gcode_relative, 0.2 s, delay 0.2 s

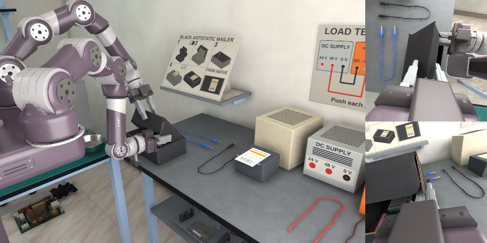R 503 -55 100, 99 -4 -14, -5 -100 -2, 6. L 504 54 173, 5 -50 -86, -100 3 -7, 42. Base. Camera -114 -851 579, 61 69 -38, 74 -68 -5

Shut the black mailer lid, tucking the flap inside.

T1 G91 G1 X0.0 Y0.0 Z0.0 A0.0 B0.0 C0.0 S0.0
T2 G91 G1 X0.0 Y0.0 Z0.0 A0.0 B0.0 C0.0 S33.2
